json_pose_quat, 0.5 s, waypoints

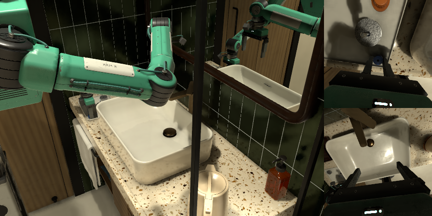R 607 45 1178, 0 0 -100, 0 -100 0, 110. L 338 431 834, 0 0 -100, 5 -100 0, 29. Base. Camera 138 -1040 1746, 33 78 -52, 91 -41 -3
{"right": {"position": [0.607, 0.045, 1.178], "rotation": [0.001, 1.000, 0.000, -0.001], "gripper": 0.110}, "left": {"position": [0.338, 0.431, 0.834], "rotation": [0.002, -1.000, -0.024, -0.001], "gripper": 0.029}, "base": [0.000, 0.000, 0.000]}

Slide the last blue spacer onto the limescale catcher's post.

{"right": {"rotation": [0.001, 1.000, 0.000, 0.000]}, "left": {"position": [0.354, 0.437, 0.912], "rotation": [0.001, -0.998, -0.057, -0.001], "gripper": 0.026}}
